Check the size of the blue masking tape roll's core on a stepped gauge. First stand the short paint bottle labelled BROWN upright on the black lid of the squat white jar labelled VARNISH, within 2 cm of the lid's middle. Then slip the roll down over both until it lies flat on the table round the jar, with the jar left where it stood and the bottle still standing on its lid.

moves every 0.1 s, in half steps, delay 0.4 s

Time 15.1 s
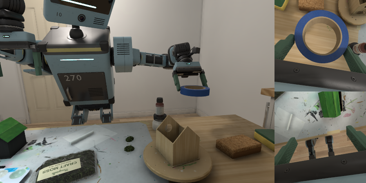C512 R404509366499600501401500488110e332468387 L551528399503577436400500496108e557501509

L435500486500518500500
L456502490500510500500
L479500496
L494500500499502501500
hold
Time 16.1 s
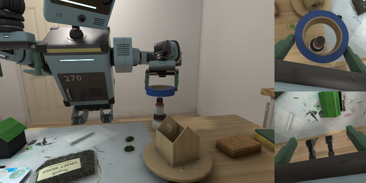C512 R404509366499600501401500488110e332469387 L522527394485576437403499522108e561497498

L500570503
L500568503
L500560503501500499500e503492497
L501550501
L500544500
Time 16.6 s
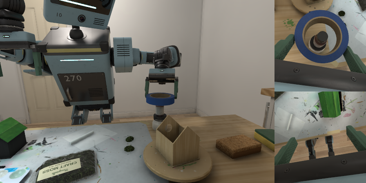C512 R404509366500600501401500488110e332469387 L522539394485576437403499522107e560498500

L500540500
L500538500
L499538501
L501536501
L501530501
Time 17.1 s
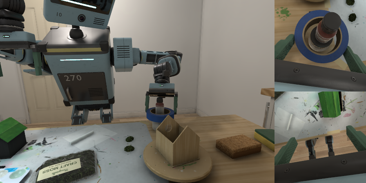C512 R404509366499600501401500488110e332469387 L522554394485577438402500522107e561497498

L500522500
L500516500
hold
L500504503500500500500
hold
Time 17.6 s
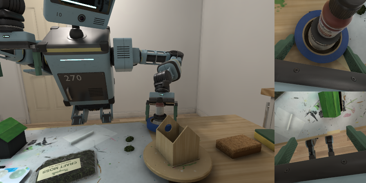C512 R404509366499600501401500488110e332469387 L522563394485577438402499522107e561497495

hold
L500500500500500500500
hold
hold
hold
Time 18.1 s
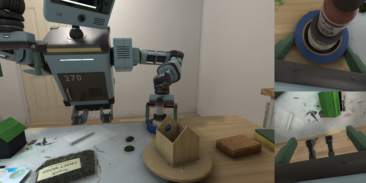C512 R404509366500600501401500488110e332469387 L522564394486576437403500522107e561497495

L500500500500500500510
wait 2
L501490510501500501500
L504476521
L509456540
L510438552
L512428559
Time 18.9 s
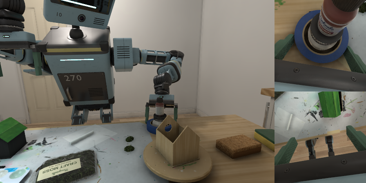C512 R404509366499600501401500488110e332469387 L522564395485576437403500522110e561497496

L512428559
L509446545e472482560
Re500500500 L507466527e487452530
L506478517501500501500e494430511
L504486510e497440506
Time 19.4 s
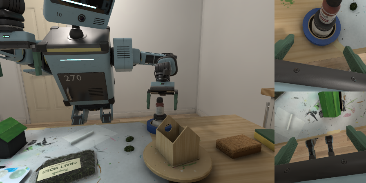C512 R404509366500600501401500488110e332469387 L525547409486576437403500522110e553500518

hold
hold
hold
hold
hold
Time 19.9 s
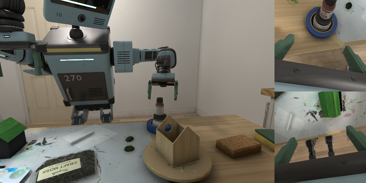C512 R404509366500600501401500488110e332469387 L527542413485577438403499522110e551487522

hold
hold
hold
hold
hold
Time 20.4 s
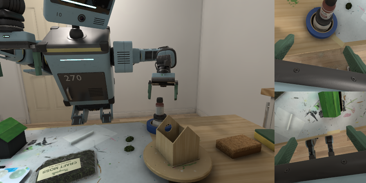C512 R404509366500600501401500488110e332469387 L527542413485577437403499522110e551488522

hold
hold
hold
hold
hold
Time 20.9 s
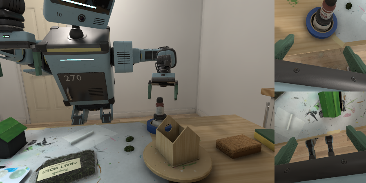C512 R404509366500600501401500488110e332469387 L527542413485577437403499522110e551488522

done
